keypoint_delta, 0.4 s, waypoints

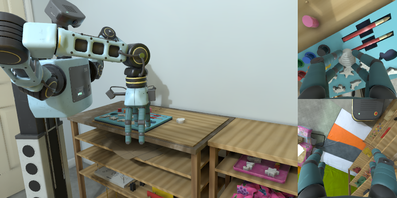R -40 241 643, 0 100 0, 13 0 99, 112, tips 19 -66 131, 19 66 131, -19 66 131, -19 -66 131. L -49 373 1404, 0 100 0, 42 0 -91, 20, tips 19 18 130, 19 -19 131, -19 -19 131, -19 18 130. Base. Camera 452, -1 22 98, 100 4 0

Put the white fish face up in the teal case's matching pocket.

R500500500500500500500500500i500500500m500500500r500500500 L519500447480499510523500487t500491497i500515495m500515494r500486495 B500500500
